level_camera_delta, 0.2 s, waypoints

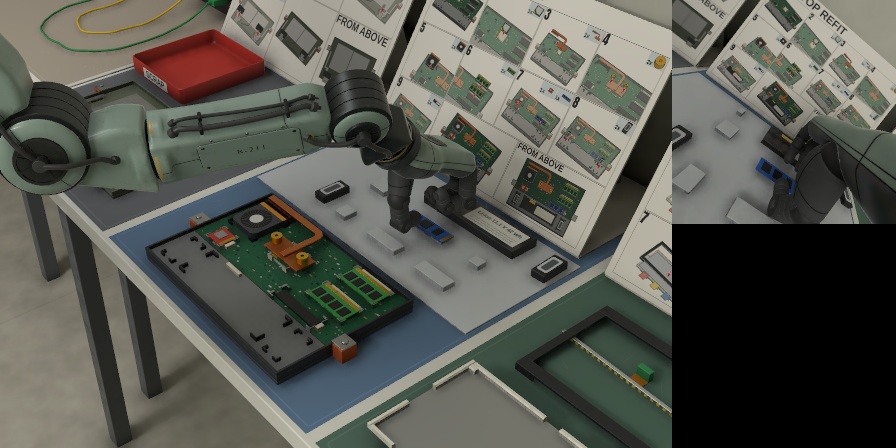R 103 770 1082, 4 100 3, 79 -6 61, 14, tips 22 33 129, 23 80 131, 8 52 90, -13 48 80. Base. Camera 790, -2 58 81, 100 3 0

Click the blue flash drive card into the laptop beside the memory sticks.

R500505499t500501500i500500500m500500499r500500500 B500500500
